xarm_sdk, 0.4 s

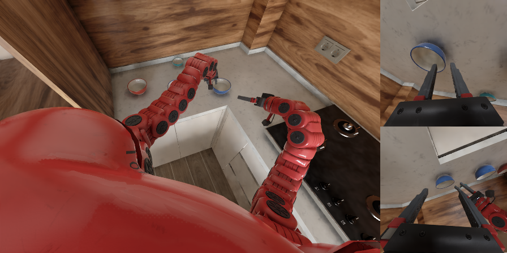R 700 -37 161, 54 60 -59, -48 80 36, 80. L 807 183 96, 49 -5 -87, -42 86 -29, 34. Camera 146 29 683, 46 22 -86, 42 -91 0
right.set_servo_cartesian([699.7, -37.5, 160.9, 148.5, 45.8, -172.4])
right.set_gripper_position(850)
left.set_servo_cartesian([807.3, 183.1, 96.2, -161.5, 23.8, -146.2])
left.set_gripper_position(358)

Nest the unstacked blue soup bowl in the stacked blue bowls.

right.set_servo_cartesian([699.8, -37.3, 160.8, 148.4, 45.8, -172.4])
left.set_servo_cartesian([825.4, 184.1, 82.5, -165.2, 26.4, -149.2])
